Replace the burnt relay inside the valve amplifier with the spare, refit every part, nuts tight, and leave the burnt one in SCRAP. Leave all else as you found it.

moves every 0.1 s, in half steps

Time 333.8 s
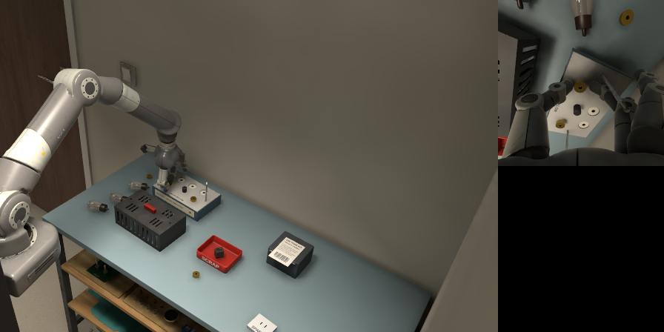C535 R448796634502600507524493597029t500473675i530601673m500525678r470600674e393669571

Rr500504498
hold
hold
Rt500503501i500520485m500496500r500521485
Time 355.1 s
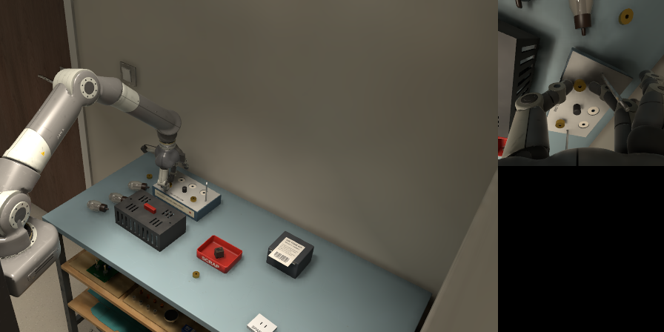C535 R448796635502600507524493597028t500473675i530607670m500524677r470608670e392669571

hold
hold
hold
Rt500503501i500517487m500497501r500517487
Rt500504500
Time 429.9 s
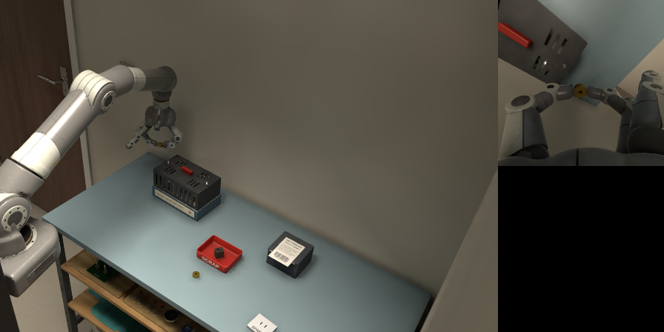C535 R438767651497600499400497496020t500476657i530611668m500520659r470600674e406669564

R536506472498406502500e562522470
R531512476500414502500e563526468
R525516481499438504500e539522481
R513514490500464502500e519512492
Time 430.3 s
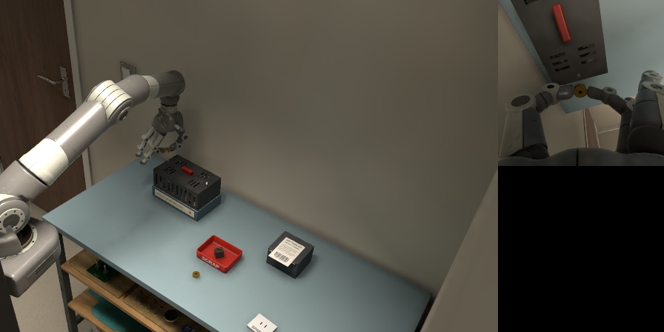C535 R446770646496600497421495438020t500476657i530611668m500520659r470600674e418673558

R503508496500484500500e506504499
hold
hold
hold
hold
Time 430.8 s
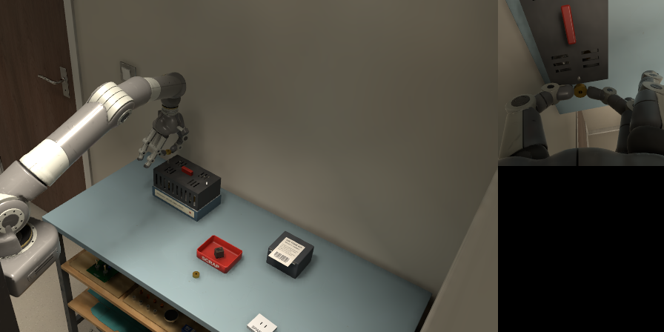C535 R446771645496600496426495433020t500476657i530611668m500520659r470600674e419674558

R500500500
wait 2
R500518500
R500534500
R500536500
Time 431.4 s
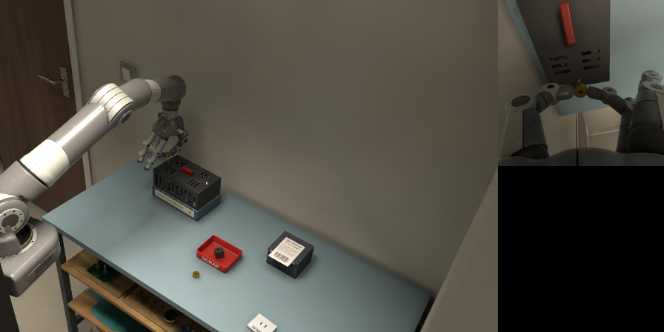C535 R446774645496600496426495433020t500476657i530611668m500520659r470600674e419675558

R500530500
R500522500
R500514500
R500508500
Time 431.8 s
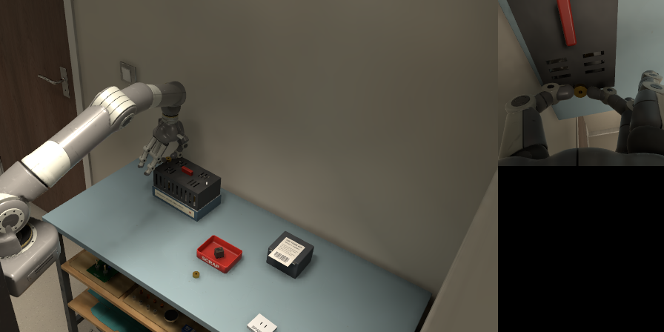C535 R446780646496600496426495433020t500476657i530611668m500520659r470600674e420678559

hold
hold
hold
R500502500t500504499i500499500m500493498r500499501
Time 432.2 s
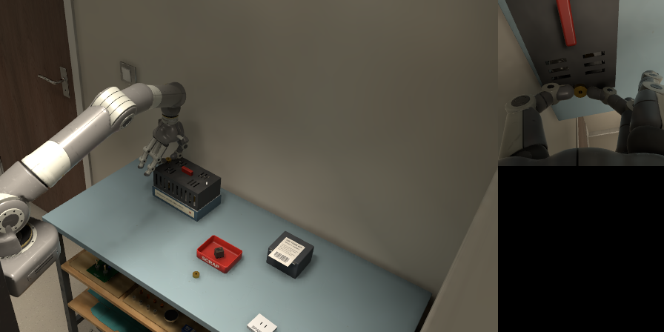C535 R446780645496600496426495433020t500476657i530611668m500520659r470600674e420678559

R500504500500506502500t500505498i500498501m500493497r500497502
R500504500500534502500r500496502
R500502500500564500500i500502499m500492497
R498500500500584498500i500503498r500497501
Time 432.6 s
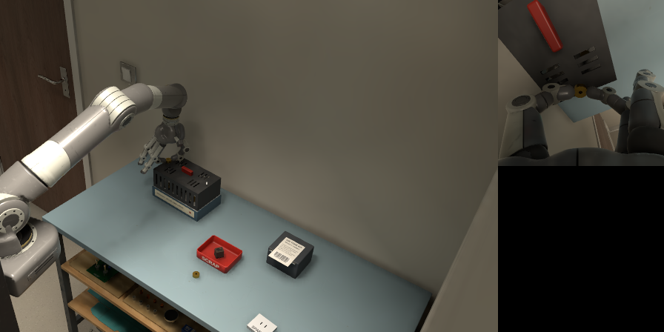C535 R446781646495600498408495462018t500477657i530605672m500518659r470596676e420678559

R498500500500594500500e481480504
R500500502500598500500
R500500502500598500500
R500500500500598500500
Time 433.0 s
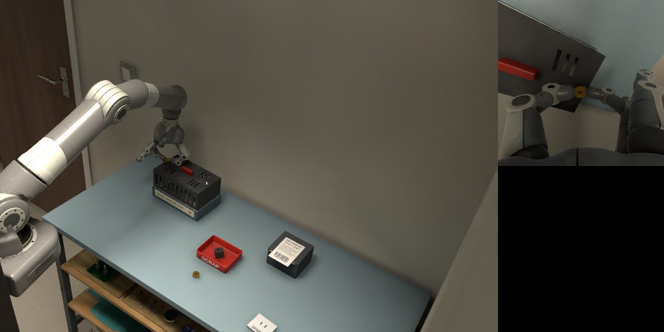C535 R446781646495600502406495535017t500477657i530605672m500518659r470595676e416674560

R500500500500598500500
R500500500500598500500
R500500500500598500500
R500500500500598500500
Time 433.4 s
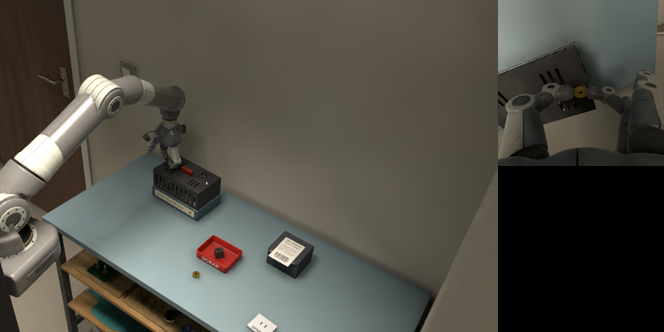C535 R446781646497600505456495589017t500477657i530605673m500518659r470595676e412670561

R500500500500598500500
R500500502500598498500
R500500500500598500500
R500500500500600500500
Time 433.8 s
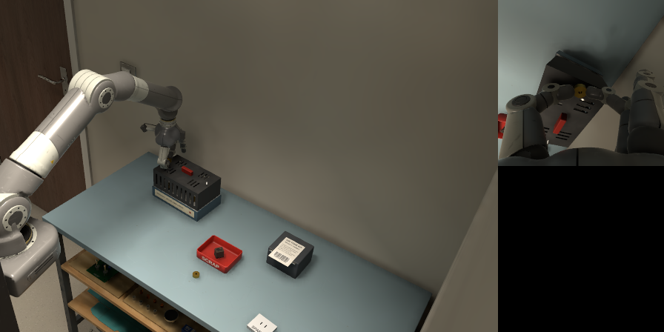C535 R447781646501600505529495595017t500477657i530605673m500518659r470595676e405668564

R500500500500598500500
R500500500500588500500
R500500500500566500500
R500500500500534498500
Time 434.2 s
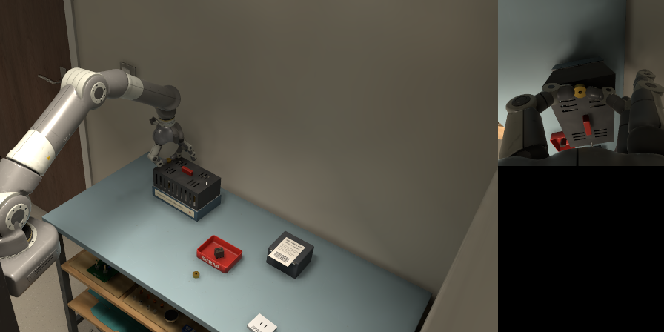C535 R447781646504600504577495563017t500477657i530605673m500518659r470595676e399668567

hold
hold
R500498500500496500500t500504499i500503498m500494497
R500498500500490500500t500502500i500501499m500498499
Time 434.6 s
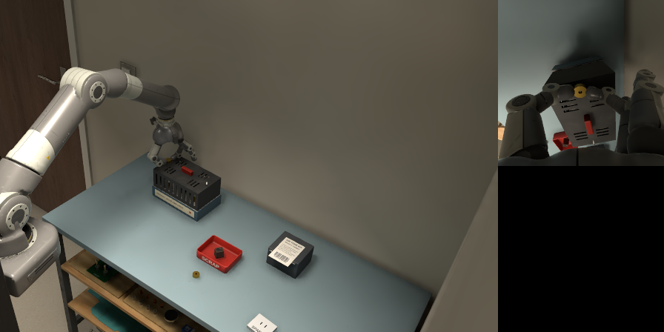C535 R447781646504600504577494564018t500477657i530604673m500518659r470595676e398667567

R500498502500464500500t500499500i500501500m500501500
R500500502500434500500t500498500m500502500
R500500500500414500500t500497500i500502499m500503500
R500500500500402500500t500496500m500503500
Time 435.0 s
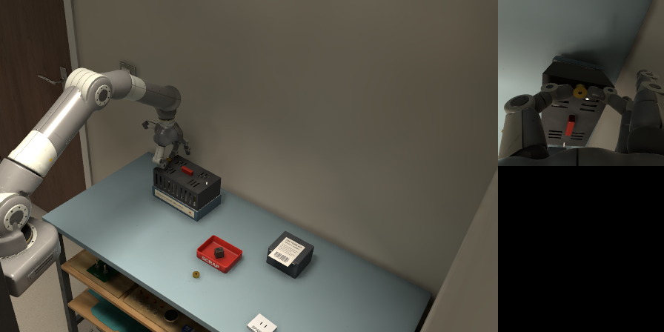C535 R446781646502600505534494594023t500474658i530605672m500521660r470595676e402667565

R500500500500398500500i500501500m500504500r500502499
R500500500498398500500i500503498r500505497
R498500500498400500500t500499500i500509494r500515492
R498500500500402502500i500512492m500501500r500517490
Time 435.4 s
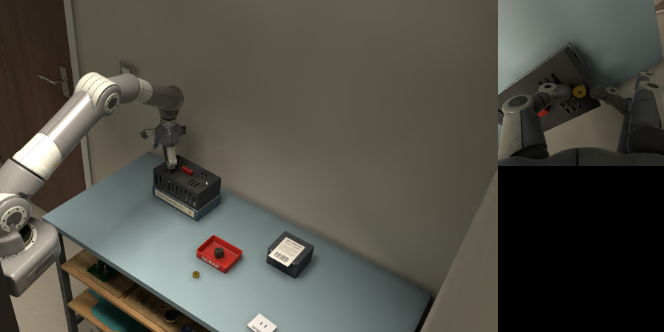C535 R446781646498600505458495590029t500472657i530609670m500524660r470605671e409669562

R500502498500404502500i500509494m500501500r500520487
R502500498500404500500i500511491r500515489
R498502498500404500500i500507494r500510492
R498500500500404500500r500506496
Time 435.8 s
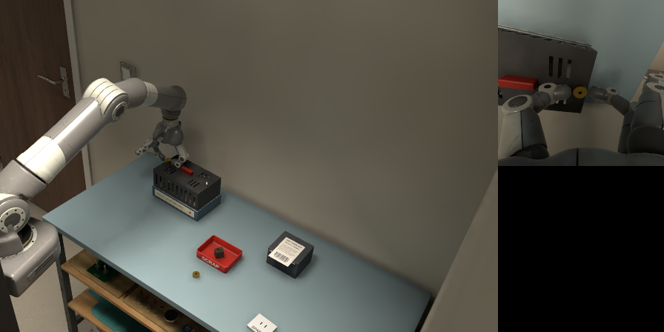C535 R446781646495600502408495538030t500472657i530618663m500525660r470622659e415672560

R500500500500402500500i500505496
R500500498500402500500
R500500498500404500500i500505496
R500500500500408500500i500505496e521520495
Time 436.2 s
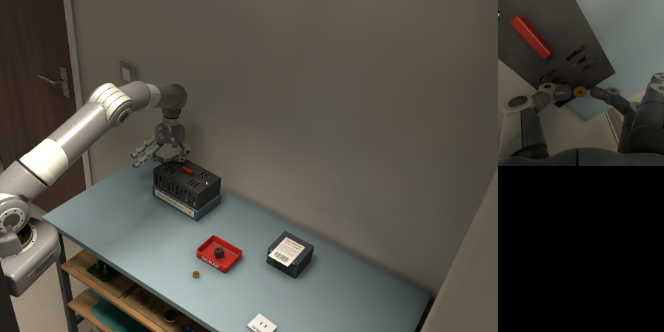C535 R446781645495600498406495465030t500472658i530622659m500525660r470625657e418676560

R500502500500416500500i500503497
R502500498500438500500
R500500500500470500500i500502498
R498500500
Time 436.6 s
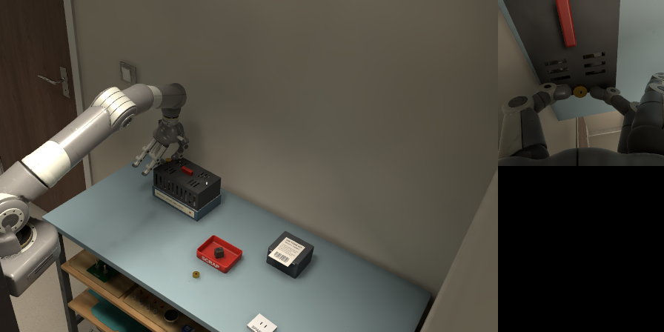C535 R446781645496600497426495433030t500472658i530622659m500525660r470624657e420678559

Ri500504496
hold
R500500500t500505500i500502498m500495500
hold
Rm500495500
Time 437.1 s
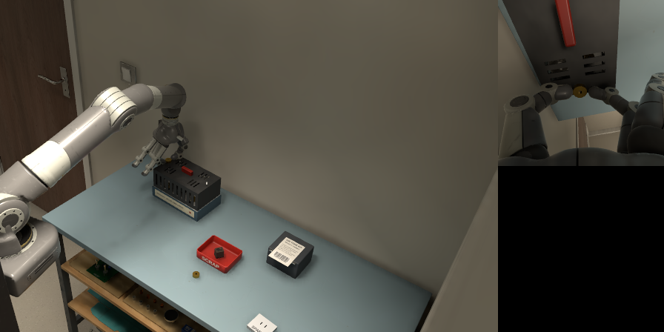C535 R446781645496600497426495433024t500475658i530622660m500522660r470624657e420678559

Rt500503500i500503497m500497500
Rt500499500m500499500
Rt500500499i500501499m500497498r500497503
Rt500502498i500497502m500494497r500493506
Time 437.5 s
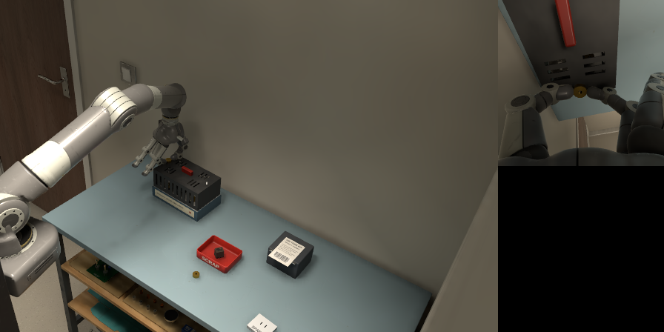C535 R446781645496600497426495433020t500476657i530620661m500519659r470623658e420678559

Rt500503498i500494505r500493506
R500500500500516500500t500505499i500493505m500493498r500492506
R500498500500546500500i500495503r500492506
R500498500500574500500i500496503r500492506
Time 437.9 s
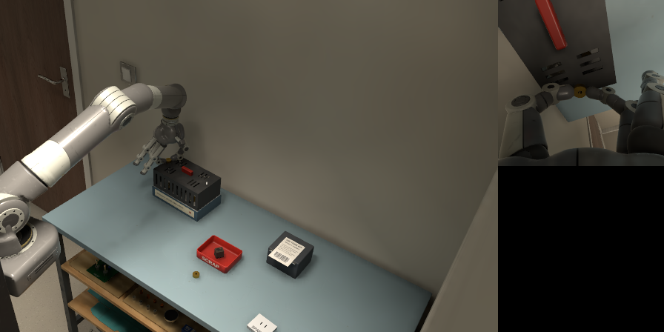C535 R446781645495600498412495453018t500477657i530610668m500518659r470613666e420677559

R500500500500590500500t500505498i500493504m500493497r500492505
R500500502500596500500r500493505e481484506
R500500502500598500500i500496502r500494503
R500500500500598500500i500495503r500496502
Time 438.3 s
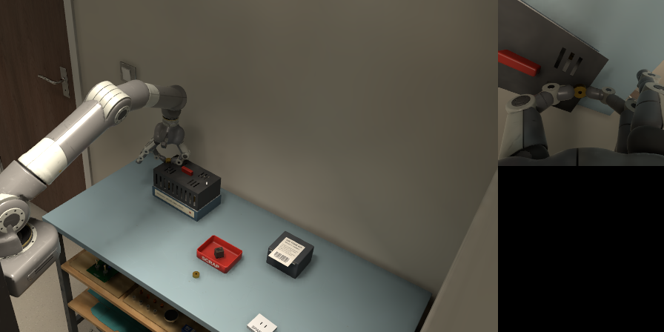C535 R446781646495600501403495524017t500477657i530604672m500518659r470604672e416674560

R500498500500596500500i500494503r500499501
R500500500500596500500i500495502r500496502
R500500500500598500500i500497501r500497501
R500498500500598500500i500497501r500500499
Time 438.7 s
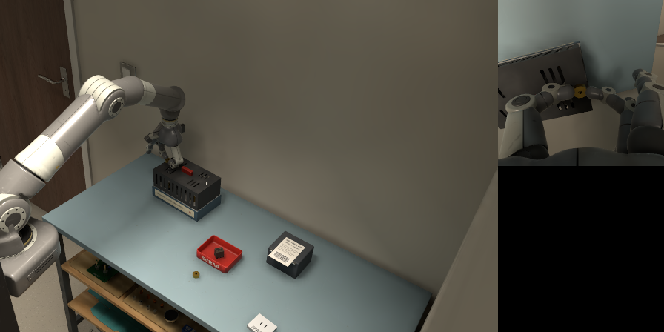C535 R446781646497600505446495584017t500477657i530598675m500518659r470601674e412670561

R500500500500598500500i500496502r500498501
R500500500500600500500r500495502
R500498500500602500500
R500500500500602500500
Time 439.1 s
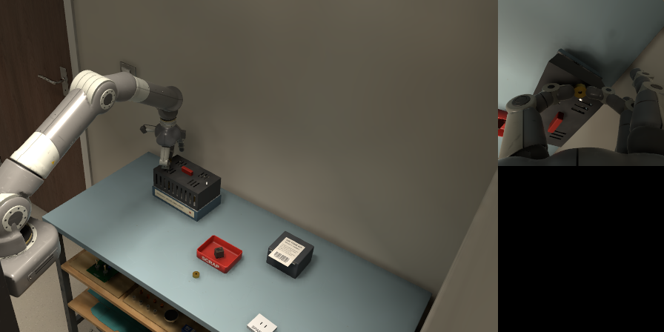C535 R446781646501600505520495598017t500477657i530595677m500518659r470596675e406668563

R500500500500602500500r500498501
R500500500500592500500
R500500500500580500500
R500498500500550500500
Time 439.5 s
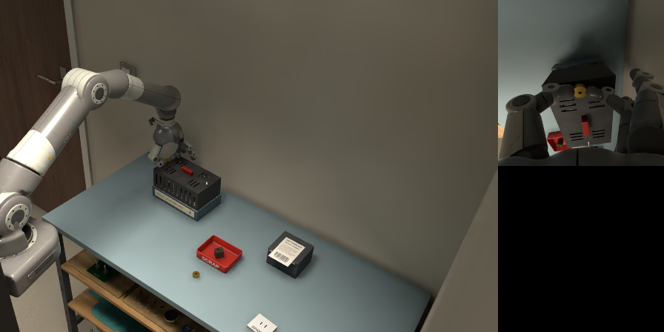C535 R447781646504600503576495565017t500477657i530594677m500518659r470595676e399668567

R500500500500518500500
hold
hold
R500498500500498498500t500503499m500495498
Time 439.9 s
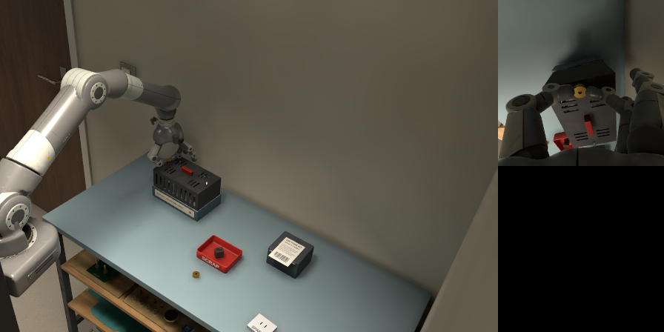C535 R447781646504600503578495563017t500477657i530594677m500518659r470595676e399668567

R500498500500490500500t500501500m500499500
R498498500500464500500t500499500m500501500
R500498500500434500500t500497500m500502500
R500498500500414500500t500496499m500503499
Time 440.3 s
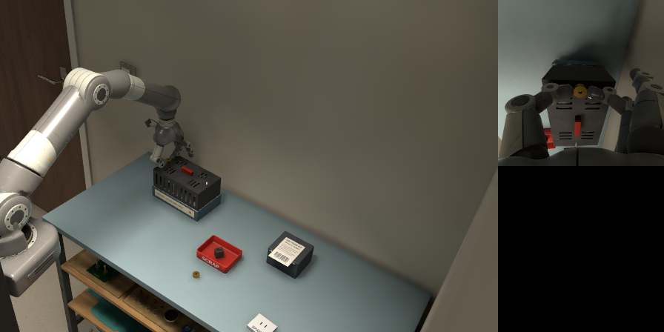C535 R447781646503600505551495586022t500475658i530594677m500520660r470595676e401667566

R500500500500404500500t500495499i500506497m500505499r500505497
R500500500500398500500t500496500i500517491m500505500r500516491
R498500500500398500500t500499501i500520488r500520488
R498500500500400500500i500519487r500519488
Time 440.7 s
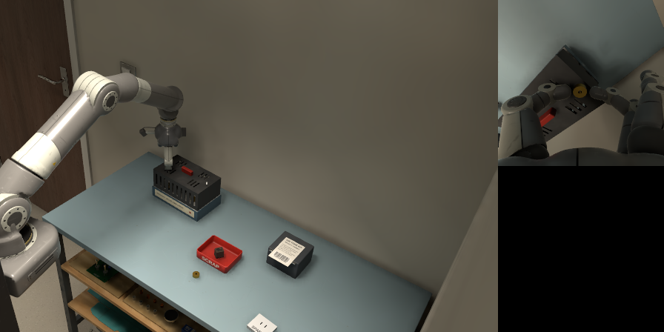C535 R446781646499600505476495597031t500471658i530612667m500525660r470612667e408668562

R500502500500402500500i500514490r500514490
R500502500500404500500i500510492r500509493
R500500500500402500500r500505495
R498500498500402500500r500503497
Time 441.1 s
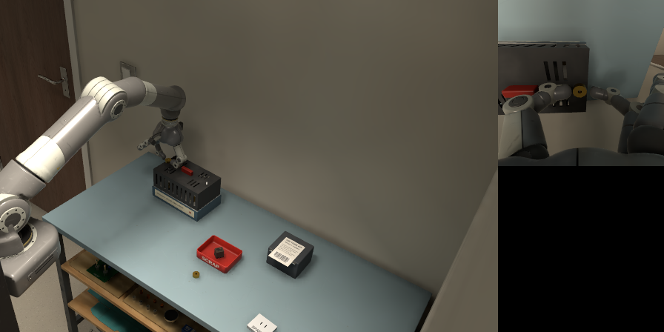C535 R446781646496600503416495554030t500472658i530624658m500525660r470623658e414671560

R500500498500404500500
R500500500500404500500i500501499
R500502500498404500500
R500502500498404500500e519522494
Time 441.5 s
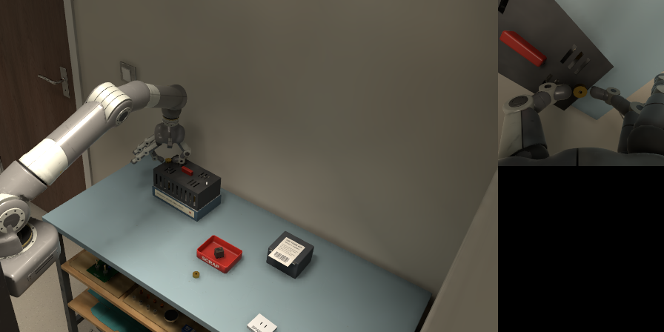C535 R446781646495600499402495483030t500472658i530625657m500525660r470624657e417675560

R500500500500406500500e534528486
R502500498500416500500
R502500498500438500500
R496500501500470500500
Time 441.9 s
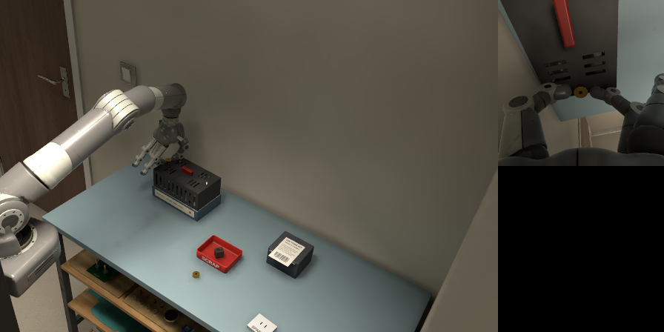C535 R446781645496600497426495433030t500472658i530625657m500525660r470624657e422679558

hold
hold
hold
Rt500505500m500495500
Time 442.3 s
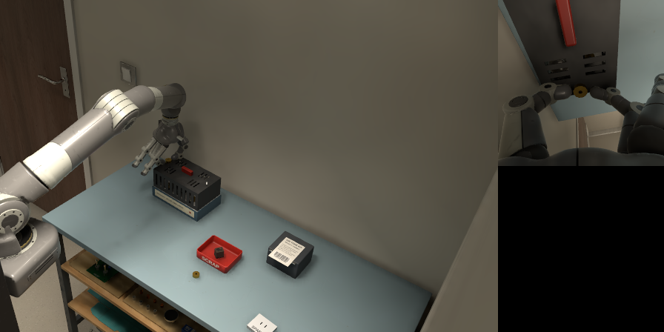C535 R446781645496600497426495433030t500472658i530625657m500525660r470624657e422679559

hold
Rt500505500m500495500
Rt500504500m500496500
Rt500499500m500499500
Rt500500498i500497503m500497498r500497503
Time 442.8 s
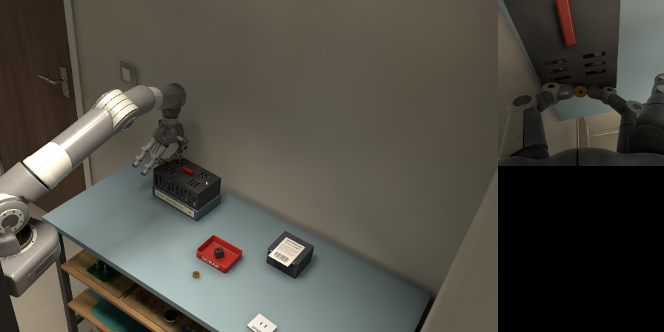C535 R446781646496600497426495433020t500477659i530625657m500520660r470624657e422679559

Rt500502498i500493506m500495497r500494505
Rt500503498i500493506m500494497r500493506
R500498500500514500500t500505498i500492506m500493498r500492506
R500498500500546500500i500492506r500492506e504498497
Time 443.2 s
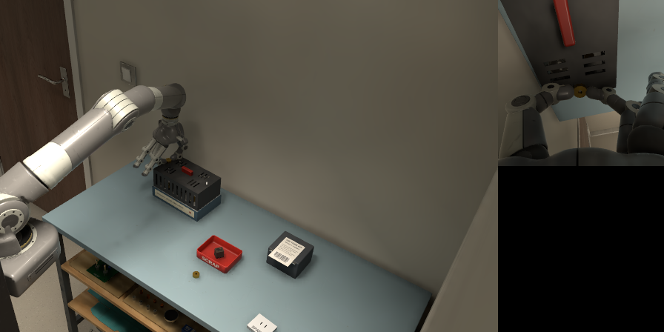C535 R446781645496600497423495437018t500477657i530617663m500518659r470617663e421679559

R500498500500574500500i500492506r500492506e496490499
R500500500500590500500t500505498i500492505m500493497r500492505e472476510
R500498500500596500500i500492505r500492505
R500498500500598500500i500492505r500492505
